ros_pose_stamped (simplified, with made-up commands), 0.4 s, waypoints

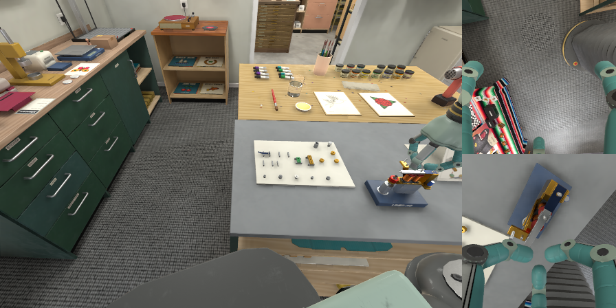R 280 -627 160, -6 5 -100, -94 35 7, 18, tips 0 -17 132, 14 8 132, -15 9 132. L 335 442 398, 0 0 -100, 0 -100 0, 142, tips 0 82 147, 71 -41 147, -71 -41 147. Base. Head -18 45. Camera 100 -27 566, 67 -22 -71, -31 -95 0
right_pose: {position: {x: 0.2797, y: -0.6269, z: 0.1600}, orientation: {x: 0.571, y: -0.820, z: -0.035, w: 0.010}}
right_gripper: {position: 0.0177}
right_thumb: {thumb_x: 0.0000, thumb_y: -0.0167, thumb_z: 0.1322}
right_index: {index_x: 0.0144, index_y: 0.0081, index_z: 0.1322}
right_middle: {middle_x: -0.0149, middle_y: 0.0087, middle_z: 0.1320}
left_pose: {position: {x: 0.3352, y: 0.4422, z: 0.3980}, orientation: {x: -1.000, y: -0.001, z: 0.001, w: 0.000}}
left_gripper: {position: 0.1421}
left_thumb: {thumb_x: 0.0000, thumb_y: 0.0820, thumb_z: 0.1466}
left_index: {index_x: 0.0711, index_y: -0.0410, index_z: 0.1465}
left_middle: {middle_x: -0.0711, middle_y: -0.0411, middle_z: 0.1465}
base: {forward: 0.0000, left: 0.0000, turn_left: 0.000}
head: {pan: -0.316, tilt: 0.786}

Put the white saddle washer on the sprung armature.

right_pose: {position: {x: 0.3385, y: -0.5375, z: 0.1397}, orientation: {x: 0.571, y: -0.821, z: -0.027, w: 0.008}}
right_gripper: {position: 0.0153}
right_thumb: {thumb_x: 0.0000, thumb_y: -0.0152, thumb_z: 0.1312}
right_index: {index_x: 0.0121, index_y: 0.0071, index_z: 0.1316}
right_middle: {middle_x: -0.0130, middle_y: 0.0074, middle_z: 0.1309}
left_pose: {position: {x: 0.3356, y: 0.4431, z: 0.3976}, orientation: {x: -1.000, y: -0.001, z: 0.000, w: 0.000}}
base: {forward: 0.0000, left: 0.0001, turn_left: 0.000}
head: {pan: -0.314, tilt: 0.786}
